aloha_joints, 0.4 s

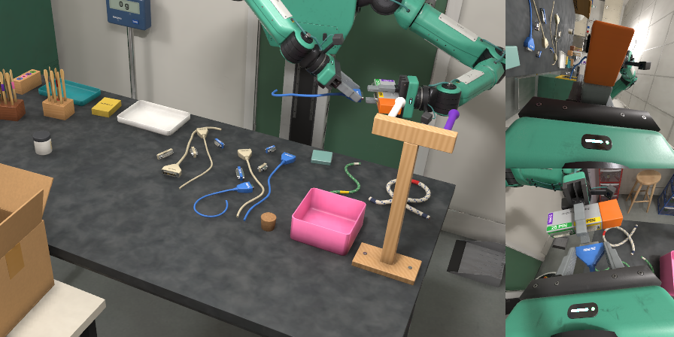R joints 123 -2 -134 92 35 27 -105, 530 214 245, -13 81 -58, 99 16 1, 54. L joints 17 67 -23 110 -25 53 4, 512 258 236, 17 -98 0, 0 0 100, 26. Torso joints 617. Camera 2146 280 1003, -82 -17 -54, -23 97 4
[0.298, 1.166, -0.406, 1.920, -0.430, 0.918, 0.062, 0.23, 2.143, -0.028, -2.332, 1.601, 0.616, 0.470, -1.835, 0.49, 0.617]

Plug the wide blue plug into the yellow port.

[0.299, 1.167, -0.407, 1.920, -0.430, 0.918, 0.062, 0.01, 2.142, -0.029, -2.332, 1.600, 0.615, 0.469, -1.835, 0.40, 0.617]
